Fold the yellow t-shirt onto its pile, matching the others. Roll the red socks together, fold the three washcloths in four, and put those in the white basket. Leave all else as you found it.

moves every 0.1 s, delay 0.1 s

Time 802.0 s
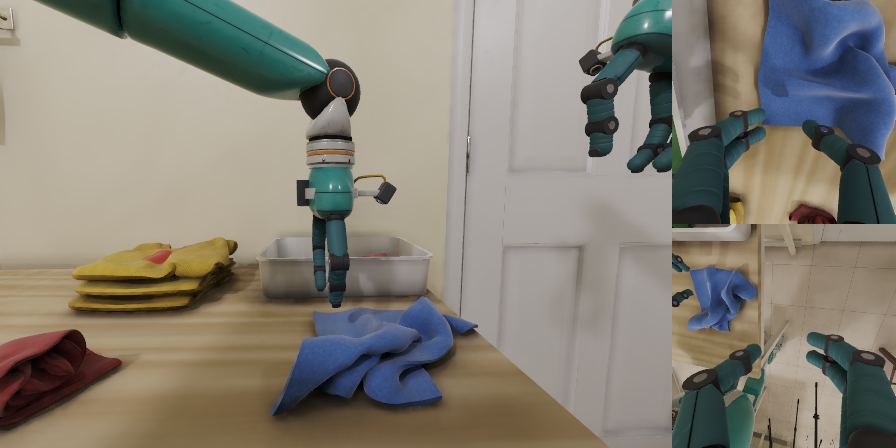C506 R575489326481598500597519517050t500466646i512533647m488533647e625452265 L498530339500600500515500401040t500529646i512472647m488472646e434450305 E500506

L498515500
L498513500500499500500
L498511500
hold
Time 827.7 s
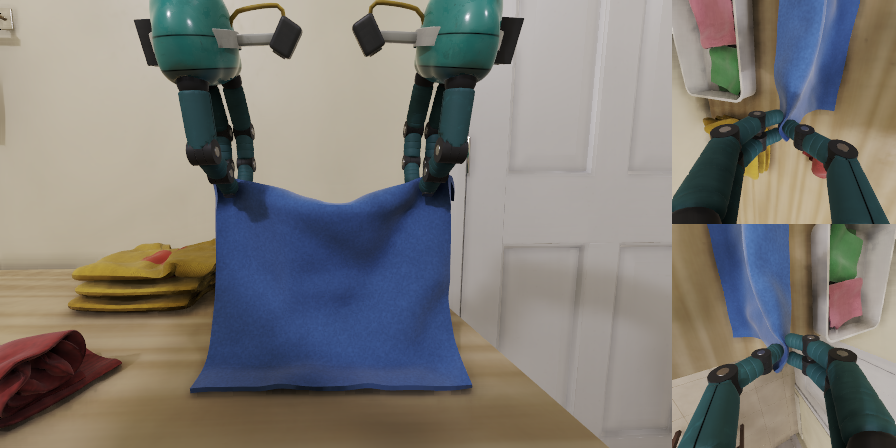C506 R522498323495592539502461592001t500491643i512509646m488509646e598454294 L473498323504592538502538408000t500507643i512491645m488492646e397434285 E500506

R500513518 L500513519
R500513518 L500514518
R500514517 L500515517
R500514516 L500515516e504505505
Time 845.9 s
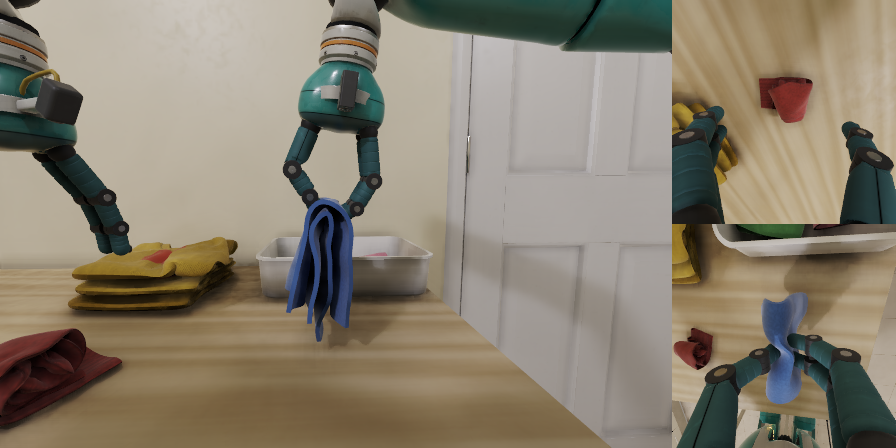C506 R497504331486599507599513511005t500489644i512511645m488511645e574464305 L433513310500600500463500407126t500575645i512427647m488427647e373444265 E500506

R495484517503499506500i500490496
R493487517503500506500
R491489518503501507500
R489490520503502507500
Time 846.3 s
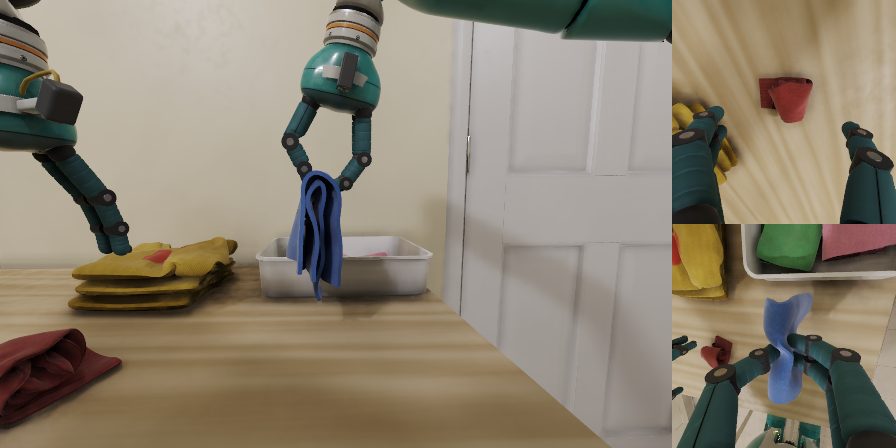C506 R494497339477597511597521513005t500488644i512511645m488510645e574462305 L433513310500600500463500407126t500575645i512427647m488427647e373444265 E500506

R487492521503503507500
R485493522503502508500i500490496
R484493522503502508500
R484494522503503507500
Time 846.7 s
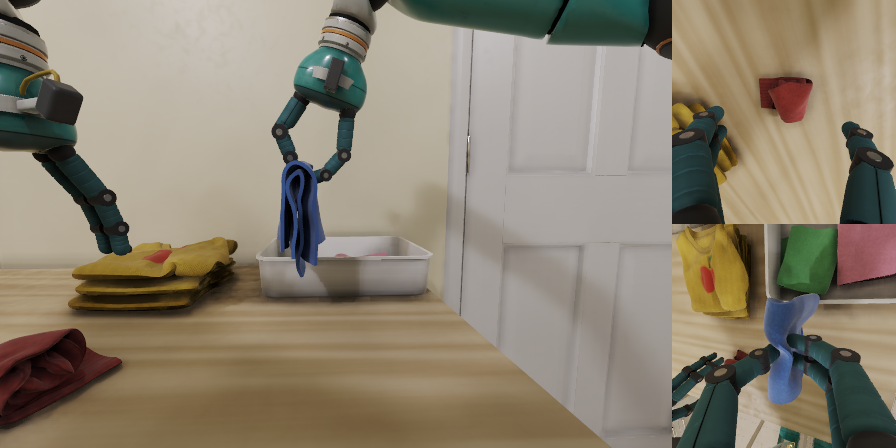C506 R488494349467593516594532510005t500488644i512510645m488510645e570462306 L433513310500600500463500407126t500575645i512427647m488427647e374444265 E500506

R483495522504503507500
R484497522504503508500
R485498520503503508500
R485499519502503507500
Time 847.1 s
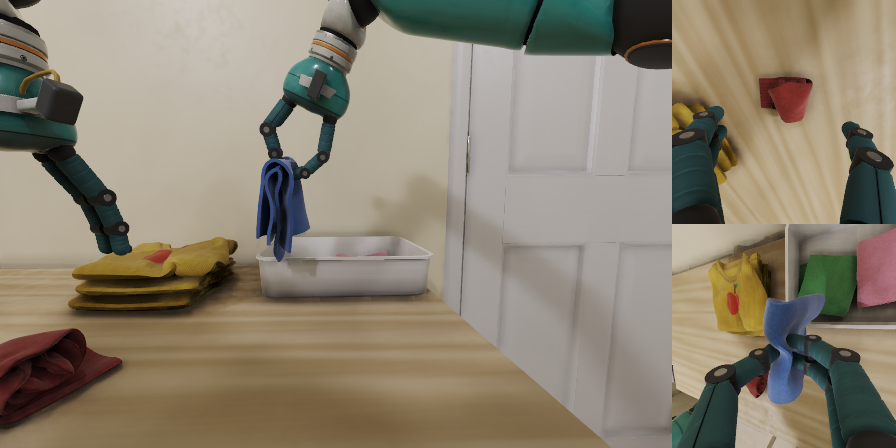C506 R481492359458588522591541508005t500488644i512510645m488510645e565463306 L433513310500600500463500407126t500575645i512427647m488427647e374444265 E500506

R485500518500505507500e489502500
R485500517499507508500e488501501
R486500516499507508500e490503500
R486501516498507508500
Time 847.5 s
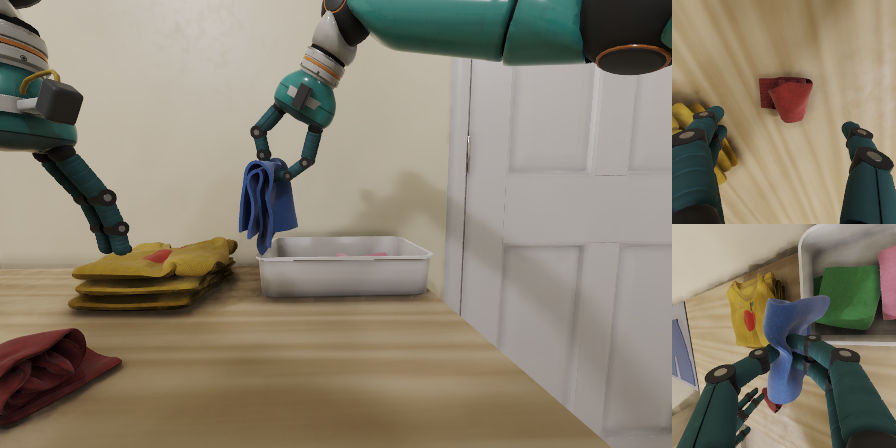C506 R474491367451583525586551501005t500488644i512510645m488510645e559464307 L433513310500600500463500407126t500575645i512427647m488427647e374444265 E500506

R486501516498507508500
R485502515498507508500
R485502515498507508500
R486502514499507508500
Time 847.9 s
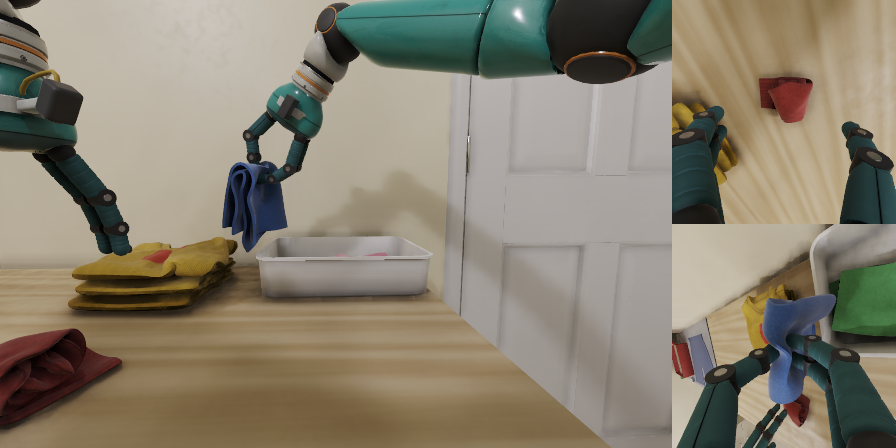C506 R466492374443577528578562489005t500488644i512510645m488510645e551467307 L433513310500600500463500407126t500575645i512427647m488427647e374444265 E500506

R487502513499507507500
R488503511499506506500
R490502509499505506500
R492503508499504505500
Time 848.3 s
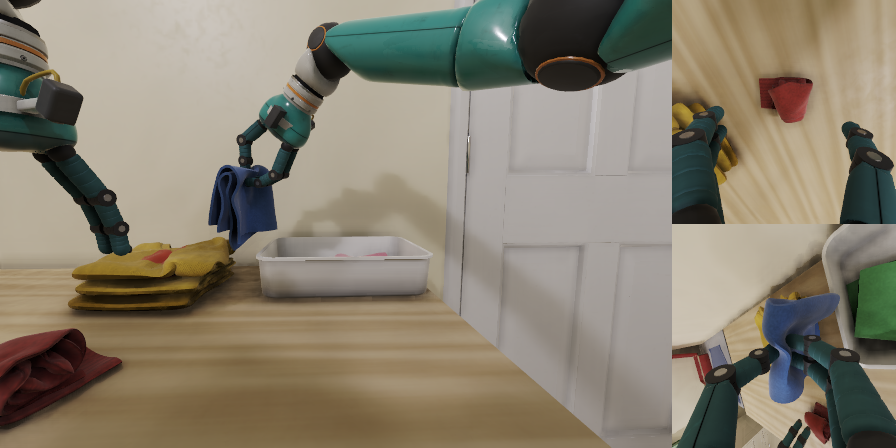C506 R461493379439572532571568482005t500488644i512510645m488510645e546468306 L432513310500600500463500407126t500575645i512427647m488427647e373444265 E500506

R494503506499504504500
R494502504499503503500
R496501504500502502500
R497500502500501501500
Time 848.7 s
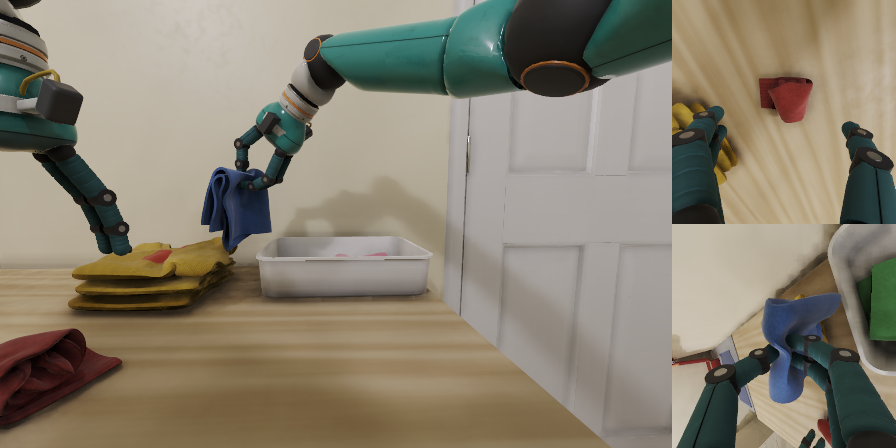C506 R459494382437570534566571477005t500488644i512509645m488510645e543469306 L433513310500600500463500407126t500575645i512427647m488427647e373444265 E500506

R499500501500501501500
hold
hold
hold
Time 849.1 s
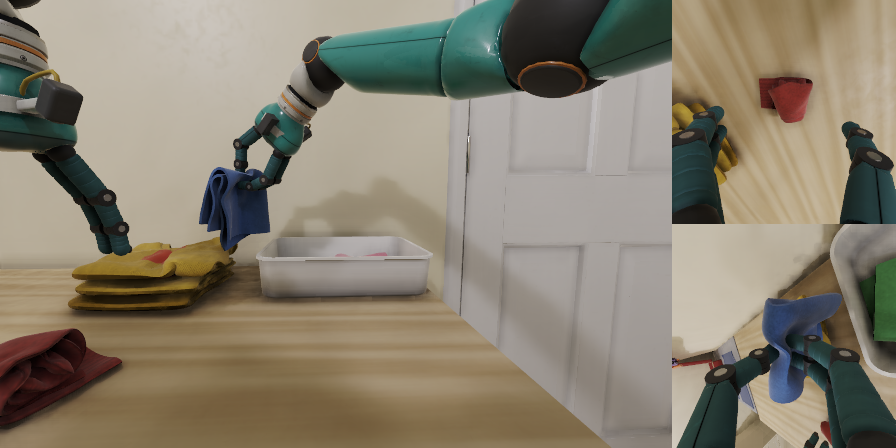C506 R458494382436569535565572477005t500488644i512509645m488510645e543469306 L433513310500600500463500407126t500575645i512427647m488427647e374444265 E500506

hold
hold
hold
hold
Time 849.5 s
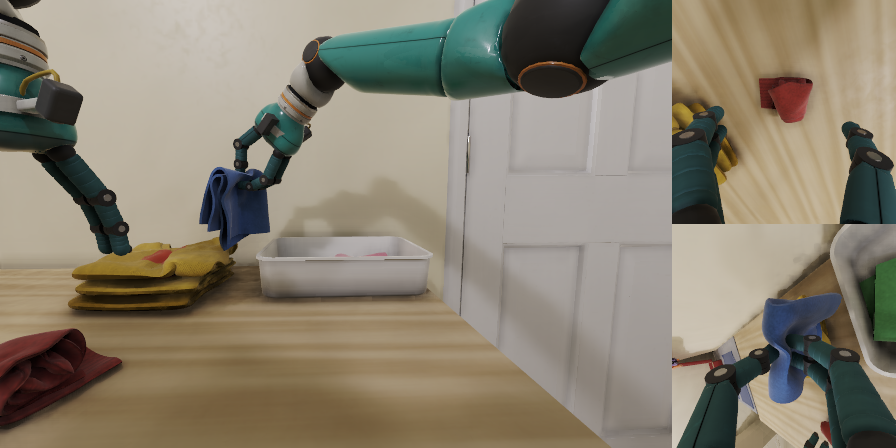C506 R458494382437569535565572477005t500488644i512509645m488510645e543469306 L433513310500600500463500407126t500575645i512427647m488427647e374444265 E500506

hold
hold
R499501500
R497502500
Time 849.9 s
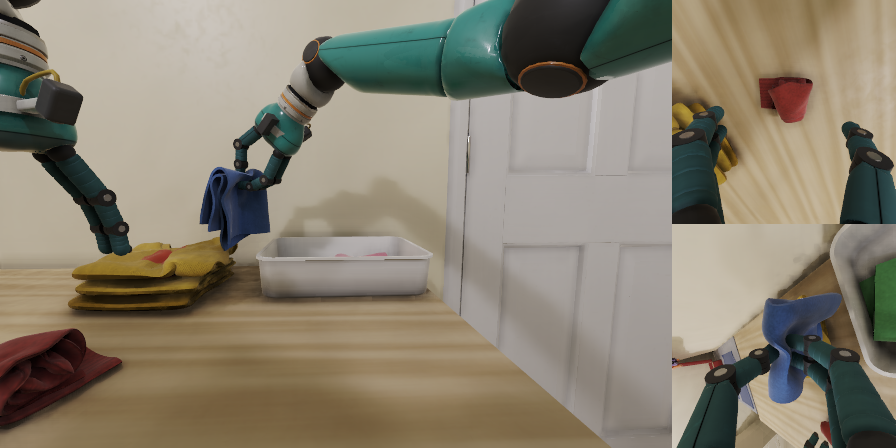C506 R458494382436569535565572477005t500488644i512509645m488510645e543469306 L433513310500600500463500407126t500575645i512427647m488427647e373444265 E500506

R495503501500499501500
R494504501
R493506501500498502500
R493508501501498503500
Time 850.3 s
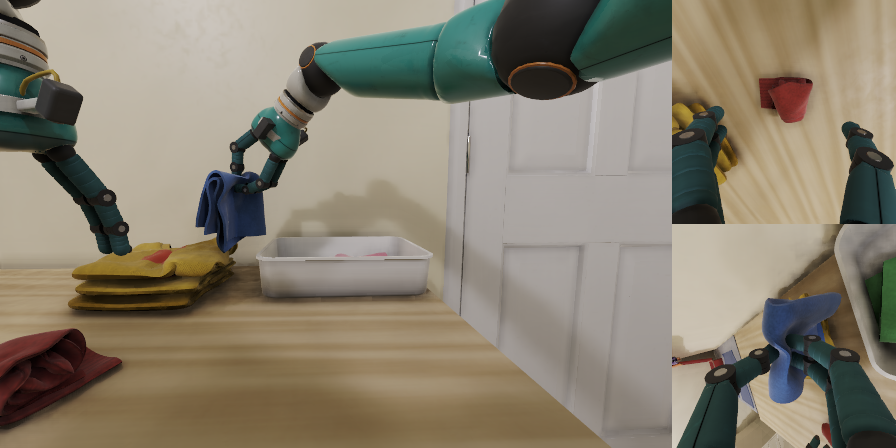C506 R456496382435568534565573478005t500488644i512509645m488510645e540470305 L433513310500600500463500407126t500575645i512427647m488427647e374444265 E500506

R495510502501498503500
R497511502501498502500
R499512501500498502500
R502514501500498503500t500515493
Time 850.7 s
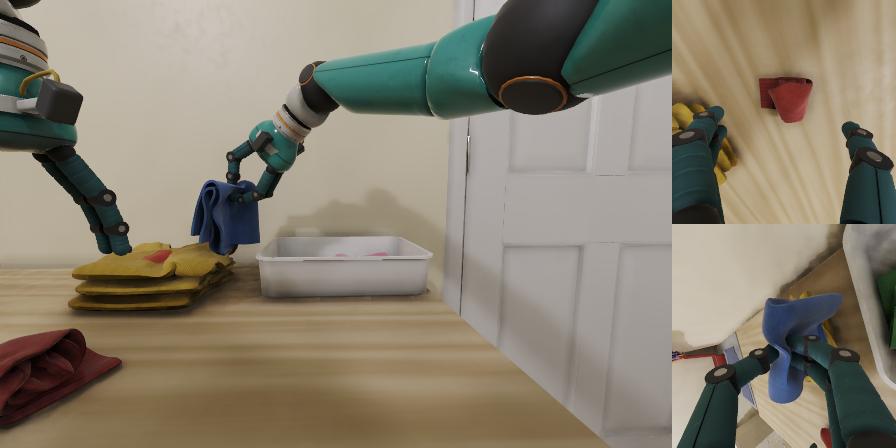C506 R454500383432565533563575481005t500488644i512509645m488510645e539473305 L433513310500600500463500407126t500575645i512427647m488427647e373444265 E500506

R504515502500498503500
R506515502501498503500
R506513501501498502500
R507511501500498502500
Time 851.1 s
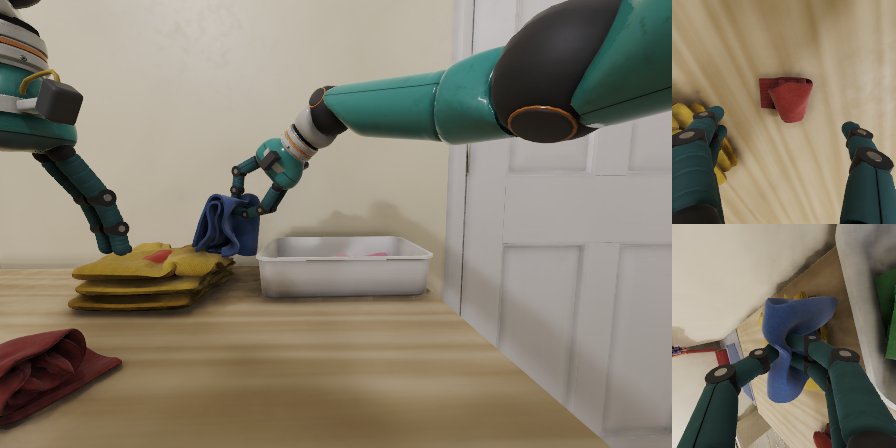C506 R456507383428562531561578483005t500488644i512509645m488510645e541478305 L433513310500600500463500407126t500575645i512427647m488427647e374444265 E500506

R509509501500498502500
R513509502500498502500
R515508501500498502500
R516507501501498502500m500490496
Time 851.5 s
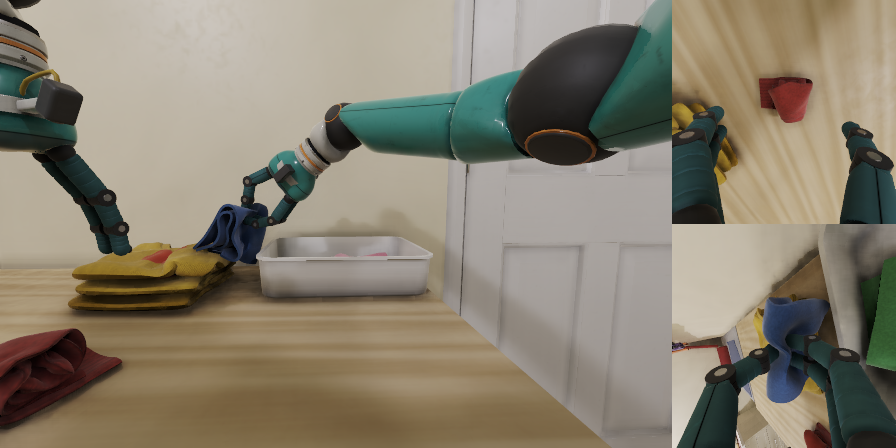C506 R460511384426560529559580485005t500488644i512509645m488510645e545482305 L433513310500600500463500407126t500575645i512427647m488427647e374444265 E500506

R516507501501498502500
R517506501500498502500
R516506500500498501500e514504501
R515506500500498501500
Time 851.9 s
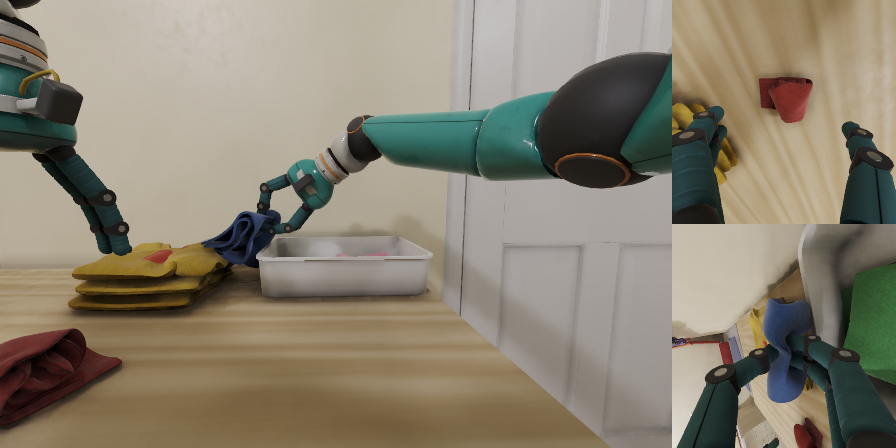C506 R468514384423558527557581488005t500488644i512509645m488510645e553487306 L433513310500600500463500407126t500575645i512427647m488427647e373444265 E500506

R514506501500497501500
R514506501499497501500
R513505500499497501500
R512505500500498501500
